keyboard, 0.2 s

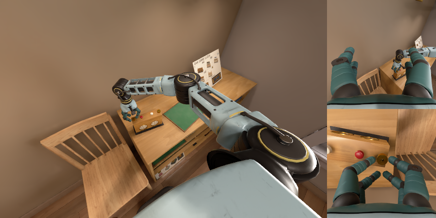R -193 538 415, 0 100 0, -83 1 -56, 26, tips 19 -20 131, 19 22 131, -19 10 128, -19 -10 128. L -374 109 132, 7 14 99, 100 1 -7, 112, tips 19 66 131, 19 -66 131, -19 -66 131, -19 66 131. Base. Head -33 48. Camera 670, 0 75 66, 100 0 0

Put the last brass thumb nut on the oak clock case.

R> a4 s6 q23 z6 index 0 -1 -1 middle 0 6 1 ring 0 -6 1
